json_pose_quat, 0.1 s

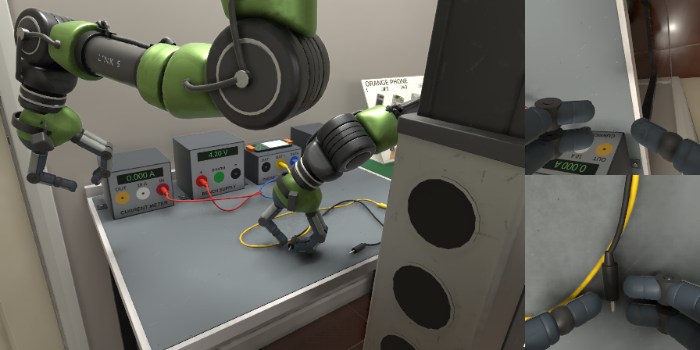R 191 47 6, 4 4 -100, -76 -65 -5, 16, tips 0 -17 129, 12 16 131, -12 16 130. L 358 368 143, 0 -32 -95, 27 91 -31, 26, tips 0 22 129, 12 -21 130, -12 -21 131. Base. Camera -267 402 392, 78 -49 -38, -53 -85 1
{"right": {"position": [0.191, 0.047, 0.006], "rotation": [0.025, -0.908, 0.418, -0.011], "gripper": 0.016, "thumb": [0.000, -0.017, 0.129], "index": [0.012, 0.016, 0.131], "middle": [-0.012, 0.016, 0.130]}, "left": {"position": [0.358, 0.368, 0.143], "rotation": [0.021, 0.134, 0.978, -0.160], "gripper": 0.026, "thumb": [0.000, 0.022, 0.129], "index": [0.012, -0.021, 0.130], "middle": [-0.012, -0.021, 0.131]}, "base": [0.000, 0.000, 0.000]}

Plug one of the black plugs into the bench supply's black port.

{"right": {"position": [0.198, 0.039, 0.001], "rotation": [0.025, -0.908, 0.419, -0.011], "thumb": [0.000, -0.017, 0.130], "index": [0.012, 0.016, 0.130]}, "left": {"gripper": 0.027, "thumb": [0.000, 0.022, 0.130]}}
